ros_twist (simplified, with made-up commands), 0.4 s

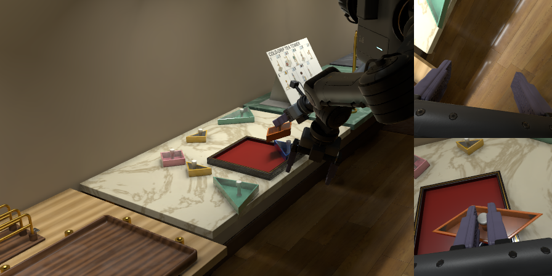R 249 -442 137, 59 -54 -60, -67 -75 1, 17. L 281 133 199, 15 -35 -93, -92 30 -26, 94. Base. Camera 591 1323 770, -4 -93 -36, -100 6 -4

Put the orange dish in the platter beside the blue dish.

right_twist: {linear: {x: 0.078, y: 0.188, z: -0.011}, angular: {x: 0.00, y: 0.00, z: 0.62}}
right_gripper: {position: 0.000}
left_twist: {linear: {x: 0.000, y: 0.000, z: 0.000}, angular: {x: 0.00, y: 0.00, z: 0.00}}
left_gripper: {position: 0.094}
cmd_vel: {linear: {x: 0.000, y: 0.000}, angular: {z: 0.000}}
